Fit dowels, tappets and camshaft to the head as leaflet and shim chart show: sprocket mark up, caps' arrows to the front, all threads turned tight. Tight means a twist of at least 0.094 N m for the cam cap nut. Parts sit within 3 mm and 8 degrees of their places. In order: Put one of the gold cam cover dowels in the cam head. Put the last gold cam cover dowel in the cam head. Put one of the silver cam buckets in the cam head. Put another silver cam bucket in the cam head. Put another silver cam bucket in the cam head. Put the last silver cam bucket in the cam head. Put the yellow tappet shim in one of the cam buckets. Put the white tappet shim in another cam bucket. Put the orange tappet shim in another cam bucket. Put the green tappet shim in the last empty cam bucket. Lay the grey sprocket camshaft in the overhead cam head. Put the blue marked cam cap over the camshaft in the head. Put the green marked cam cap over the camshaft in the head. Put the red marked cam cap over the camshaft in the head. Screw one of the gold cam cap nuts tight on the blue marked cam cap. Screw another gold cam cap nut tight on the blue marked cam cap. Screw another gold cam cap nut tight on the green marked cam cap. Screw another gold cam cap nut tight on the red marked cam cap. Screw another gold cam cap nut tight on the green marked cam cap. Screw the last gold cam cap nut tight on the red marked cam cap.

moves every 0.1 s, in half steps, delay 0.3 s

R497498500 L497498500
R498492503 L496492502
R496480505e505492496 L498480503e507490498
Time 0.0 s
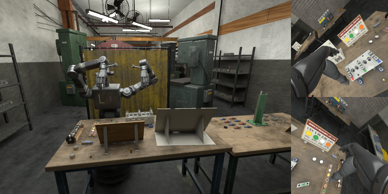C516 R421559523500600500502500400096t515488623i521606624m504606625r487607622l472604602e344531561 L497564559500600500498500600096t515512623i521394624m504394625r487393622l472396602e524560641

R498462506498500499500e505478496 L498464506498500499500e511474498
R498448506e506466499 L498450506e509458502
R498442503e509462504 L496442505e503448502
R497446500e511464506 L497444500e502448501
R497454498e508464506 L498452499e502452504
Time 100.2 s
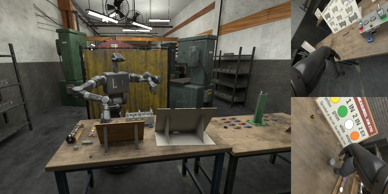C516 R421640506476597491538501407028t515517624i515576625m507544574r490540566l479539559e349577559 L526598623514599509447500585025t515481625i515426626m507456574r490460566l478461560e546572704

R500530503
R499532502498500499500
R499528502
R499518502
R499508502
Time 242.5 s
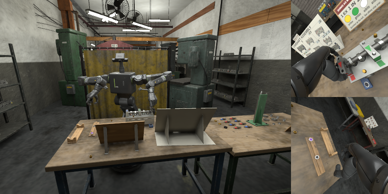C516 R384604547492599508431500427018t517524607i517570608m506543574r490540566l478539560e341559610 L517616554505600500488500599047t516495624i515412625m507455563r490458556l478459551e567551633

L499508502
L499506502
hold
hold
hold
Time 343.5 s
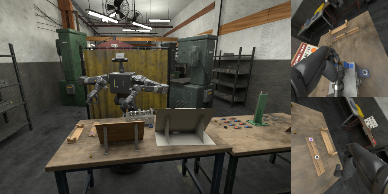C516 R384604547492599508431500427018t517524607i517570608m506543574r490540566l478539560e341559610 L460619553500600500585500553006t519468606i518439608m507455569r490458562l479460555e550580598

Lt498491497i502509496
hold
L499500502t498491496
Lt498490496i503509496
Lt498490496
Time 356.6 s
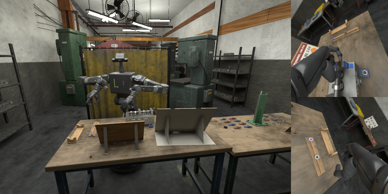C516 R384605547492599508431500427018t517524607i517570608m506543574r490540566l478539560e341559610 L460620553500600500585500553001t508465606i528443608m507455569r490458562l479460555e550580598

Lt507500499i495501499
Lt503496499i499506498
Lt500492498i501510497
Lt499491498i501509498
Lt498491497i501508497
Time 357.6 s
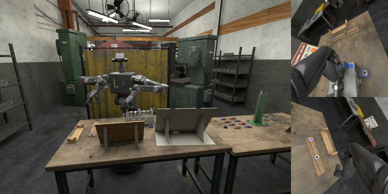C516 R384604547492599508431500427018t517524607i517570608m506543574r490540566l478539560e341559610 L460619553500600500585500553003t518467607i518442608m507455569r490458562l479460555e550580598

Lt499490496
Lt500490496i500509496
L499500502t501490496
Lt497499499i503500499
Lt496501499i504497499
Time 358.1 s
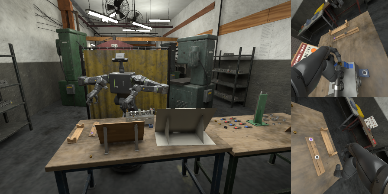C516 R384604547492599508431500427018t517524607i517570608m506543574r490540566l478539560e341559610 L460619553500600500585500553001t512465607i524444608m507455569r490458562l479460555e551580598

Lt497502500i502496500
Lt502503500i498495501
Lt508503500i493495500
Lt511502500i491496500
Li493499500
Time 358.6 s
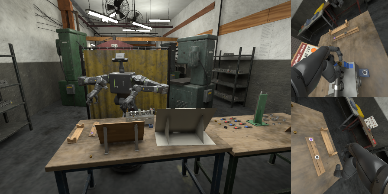C516 R384605547492599508431500427018t517524607i517570608m506543574r490540566l478539560e341559610 L460620553500600500585500553002t508466606i528442608m507455569r490458562l479460555e550580598

Lt504497499i497504499
Lt501493498i500509498
Lt500491497i501511497
Lt499492497
hold
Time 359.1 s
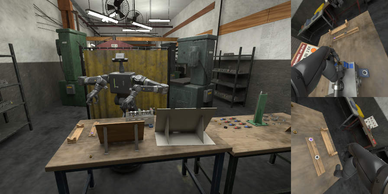C516 R384604547492599508431500427018t517524607i517570608m506543574r490540566l478539560e341559610 L460620553500600500585500553005t519467606i518440607m507455569r490458562l479460555e550580598

Lt498491496i502508496
Lt498491496i503509496
Lt497490496
Li502509496
Lt499490496
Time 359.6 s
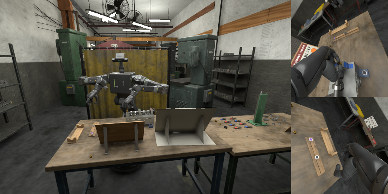C516 R384604547492599508431500427018t517524607i517570608m506543574r490540566l478539560e341559610 L460620553500600500585500553003t517467607i519442608m507455569r490458562l479460555e550580598

Lt500490496i500508496
Li499508496
Lt497498500i502501500
Lt496501500i504498500
Li504497499
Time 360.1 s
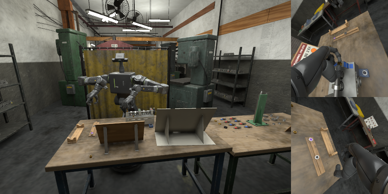C516 R384604547492599508431500427018t517524607i517570608m506543574r490540566l478539560e341559610 L460620553500600500585500553000t512465607i524444608m507455569r490458562l479460555e551580599

Lt501502499i501496499
Lt506503499i495495500
Lt510503499i491496500
Lt509502500i491498500
Lt506499500i495502500
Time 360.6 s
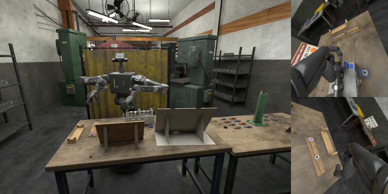C516 R384605547492599508431500427018t517524607i517570608m506543574r490540566l478539560e341559610 L460620553500600500585500553003t509466606i528441607m507455569r490458562l479460555e550580598

Lt502495499i499507499
Lt500491497i501510497
Lt499491498i502509497
Lt498491497
Li502509496
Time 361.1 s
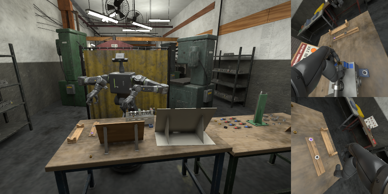C516 R384604547492599508431500427018t517524607i517570608m506543574r490540566l478539560e341559610 L460620553500600500585500553005t519467606i518440608m507455569r490458562l479460555e550580598

L499500502t498491496
Lt498491496i502509495
Lt498490496
Lt499490496i502509496
Lt500490496
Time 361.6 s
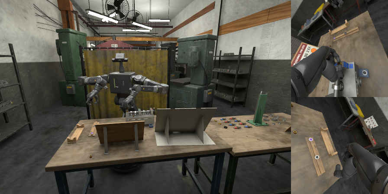C516 R384604547492599508431500427018t517524607i517570608m506543574r490540566l478539560e341559610 L460620553500600500585500553003t516466607i520442609m507455569r490458562l479460555e550580598

Li500509496
Lt498498500i502501500
Lt497500500i503499500
Lt496501500i503496500
Lt499502499i501496499
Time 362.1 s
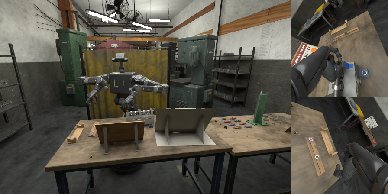C516 R384604547492599508431500427018t517524607i517570608m506543574r490540566l478539560e341559610 L460620553500600500585500553000t511465606i526445608m507455569r490458562l479460555e551580599

Lt504502499i497495499
Lt508503500i492496500
Lt510503500i491497500
Lt508501500i494500500
Lt504497499i498505499
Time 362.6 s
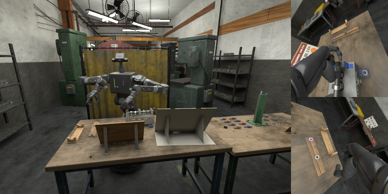C516 R384605547492599508431500427018t517524607i517570608m506543574r490540566l478539560e341559610 L460620553500600500585500553003t509466606i527440607m507455569r490458562l479460555e550580598

Lt501492498i501509498
Lt500490497i501510497
Lt498491497
hold
Lt497491496i502509496
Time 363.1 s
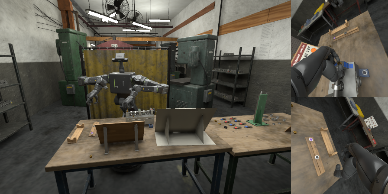C516 R384604547492599508431500427018t517524607i517570608m506543574r490540566l478539560e341559610 L460620553500600500585500553004t520467606i519441608m507455569r490458562l479460555e551580598

Li503509496
Lt497490496
Li502509496
Lt499490496i501509496
Lt500490496
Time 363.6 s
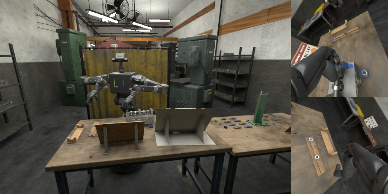C516 R384604547492599508431500427018t517524607i517570608m506543574r490540566l478539560e341559610 L460620553500600500585500553002t515466607i521442608m507455569r490458562l479460555e550580598

Lt501490496
Lt497499500i502500500
Lt496501499i504497500
hold
Lt501502500i499496500
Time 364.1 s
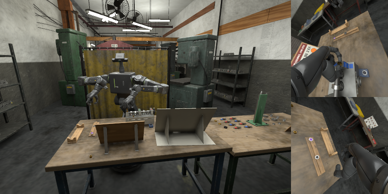C516 R384604547492599508431500427018t517524607i517570608m506543574r490540566l478539560e341559610 L460620553500600500585500553000t511465607i525445608m507455569r490458562l479460555e551580599

Lt507503500i494496500
Lt510503500i490496500
Lt509502500i492498500
Lt505498499i496502499
Lt502494498i500507498
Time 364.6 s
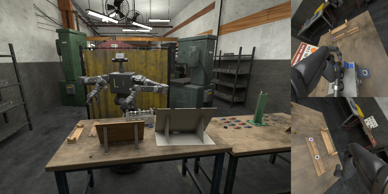C516 R384605547492599508431500427018t517524607i517570608m506543574r490540566l478539560e341559610 L460620553500600500585500553005t512467606i524439608m507455569r490458562l479460555e550580598

Lt501491497i502511497
Lt499491497
hold
Lt498491497i502508496
Lt498491496i502509495
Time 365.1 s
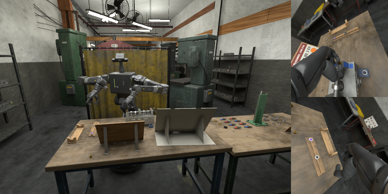C516 R384604547492599508431500427018t517524607i517570608m506543574r490540566l478539560e341559610 L460620553500600500585500553004t519467606i518441608m507455569r490458562l479460555e551580599

Lt498491496
Lt498490496i501509496
Li501509496
Lt500490496i501509496
Lt501490496
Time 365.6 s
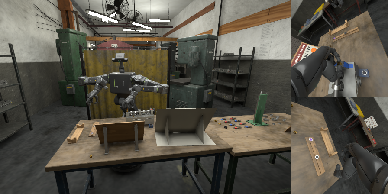C516 R384604547492599508431500427018t517524607i517570608m506543574r490540566l478539560e341559610 L460620553500600500585500553002t514466606i521442608m507455569r490458562l479460555e550580598

Lt498498500i503501500
Lt496501500i503498500
Li503497499
Lt500502499i501496499
Lt505502499i496496500
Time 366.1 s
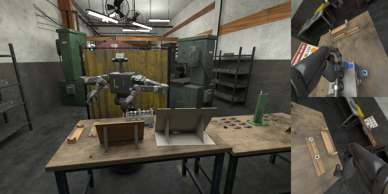C516 R384605547492599508431500427018t517524607i517570608m506543574r490540566l478539560e341559610 L460620553500600500585500553000t510464607i526445608m507455569r490458562l479460555e551580599

Lt509503499i492496500
Lt509502500i491497500
Lt507500500i495501500
Lt503496499i499506499
Lt501492498i501510498
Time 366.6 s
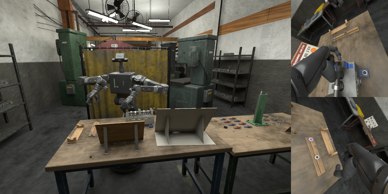C516 R384605547492599508431500427018t517524607i517570608m506543574r490540566l478539560e341559610 L460620553500600500585500553005t513467606i523439608m507455569r490458562l479460555e550580598

Lt500491497i501510497
Lt498492497
Lt498491497
Li502509495
Lt498491496i503509495
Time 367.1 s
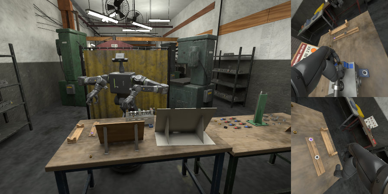C516 R384604547492599508431500427018t517524607i517570608m506543574r490540566l478539560e341559610 L460620553500600500585500553003t519467606i518442608m507455569r490458562l479460555e550580598

Lt497490496
Li503509496
Lt499490496i501509496
Lt500490496i500509496
hold
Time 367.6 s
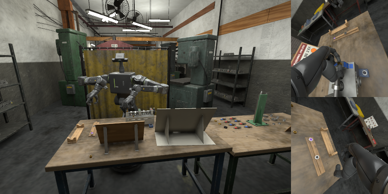C516 R384605547492599508431500427018t517524607i517570608m506543574r490540566l478539560e341559610 L460620553500600500585500553002t515466607i521442608m507455569r490458562l479460555e550580598

Lt497500500i502499500
Lt496501500i503496500
Lt497502500i502496500
Lt502503500i498496500
Lt508503499i493496500
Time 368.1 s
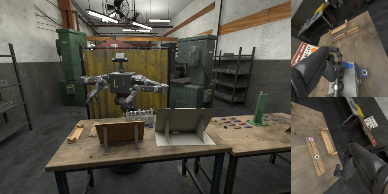C516 R384604547492599508431500427018t517524607i517570608m506543574r490540566l478539560e341559610 L460620553500600500585500553000t510464606i526445608m507455569r490458562l479460555e551580599

Lt511503500i491497500
Lt508501500
Lt504497499i497503499
Lt501493498i500508498
Lt500491497i501510497
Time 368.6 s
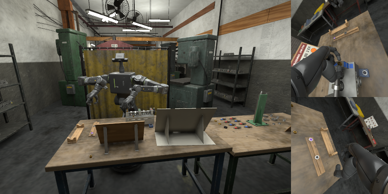C516 R384605547492599508431500427018t517524607i517570608m506543574r490540566l478539560e341559610 L460620553500600500585500553007t517469606i520438608m507455569r490458562l479460555e551580598

Lt499492497i502509497
hold
Lt498491496
L499500502t498491496
Lt498490496i502509496
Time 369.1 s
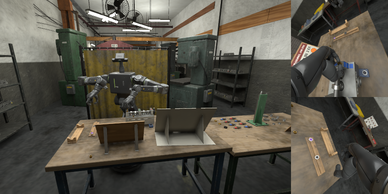C516 R384604547492599508431500427018t517524607i517570608m506543574r490540566l478539560e341559610 L460620553500600500585500553003t519467606i518442608m507455569r490458562l479460555e550580598

Lt498490496
Lt499490496i502509496
hold
Lt501490496
Lt498499500i502500500
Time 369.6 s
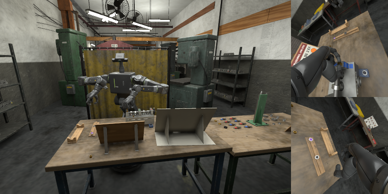C516 R384604547492599508431500427018t517524607i517570608m506543574r490540566l478539560e341559610 L460620553500600500585500553001t513465606i522443608m507455569r490458562l479460555e550580598

Lt496501500i503498500
Li503497500
Lt500502500i500496500
Lt506502500i495495500
Lt510503500i491496500
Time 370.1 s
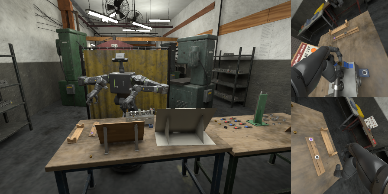C516 R384605547492599508431500427018t517524607i517570608m506543574r490540566l478539560e341559610 L460620553500600500585500553001t509465606i527444608m507455569r490458562l479460555e550580598

Lt510502500i492497500
Lt506499499i496502499
Lt502495498i499507498
Lt500491497i501510497
Lt498491497i501509497
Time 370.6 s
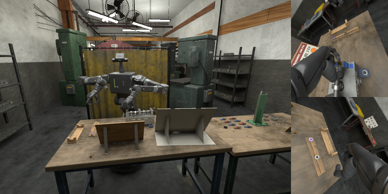C516 R384604547492599508431500427018t517524607i517570608m506543574r490540566l478539560e341559610 L460620553500600500585500553007t519469606i519438608m507455569r490458562l479460555e550580599

hold
hold
Lt498491496i502509496
Lt498491496i503509496
Lt497490496
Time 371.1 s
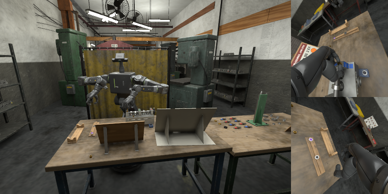C516 R384604547492599508431500427018t517524607i517570608m506543574r490540566l478539560e341559610 L460620553500600500585500553003t518467607i518442608m507455569r490458562l479460555e550580598

Li502509496
Lt499489496i501509496
hold
Lt498498499i502501499
Lt497500499i503499499
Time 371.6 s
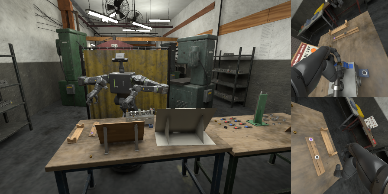C516 R384605547492599508431500427018t517524607i517570608m506543574r490540566l478539560e341559610 L460620553500600500585500553001t513466607i522443608m507455569r490458562l479460555e550580598

Lt496501499i503497500
Lt499502499i502496500
Lt504503500i497495500
Lt508503500i492496500
Lt510502500i490497500
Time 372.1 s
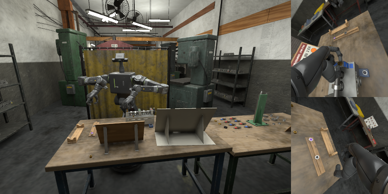C516 R384605547492599508431500427018t517524607i517570608m506543574r490540566l478539560e341559610 L460620553500600500585500553001t508465606i528443608m507455569r490458562l479460555e550580598

Li494500500
Lt504497499i498505499
Lt501493498i501509498
Lt500490497i501510497
Lt498491498
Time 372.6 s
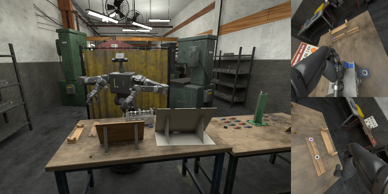C516 R384604547492599508431500427018t517524607i517570608m506543574r490540566l478539560e341559610 L460620553500600500585500553007t519469606i518438608m507455569r490458562l479460555e550580598

Lt498491497i502508496
Li502509496
Lt498491496
Li502509496
Lt498490496i503509496
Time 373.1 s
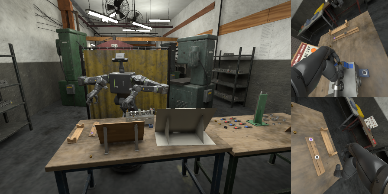C516 R384604547492599508431500427018t517524607i517570608m506543574r490540566l478539560e341559610 L460620553500600500585500553003t517467607i518442608m507455569r490458562l479460555e550580598

Lt499490496
Lt500490496i501509496
Lt501490496
Lt497499500i502500500
Lt496501500i502497500
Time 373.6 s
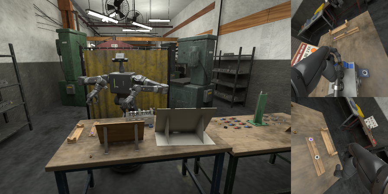C516 R384605547492599508431500427018t517524607i517570608m506543574r490540566l478539560e341559610 L460620553500600500585500553000t512465606i524444608m507455569r490458562l479460555e550580599

Li502496500
Lt502503500i499495500
Lt507503500i494495500
Lt510503500i491496500
Lt509501499i493499499
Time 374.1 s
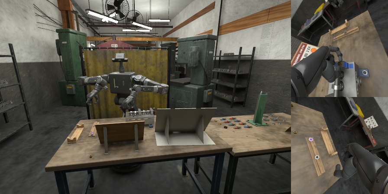C516 R384605547492599508431500427018t517524607i517570608m506543574r490540566l478539560e341559610 L460620553500600500585500553001t507465606i528442608m507455569r490458562l479460555e550580598

Lt505498499i496503499
Lt502494498i500507498
Lt500491497i501510497
Lt499491497i502509497
hold
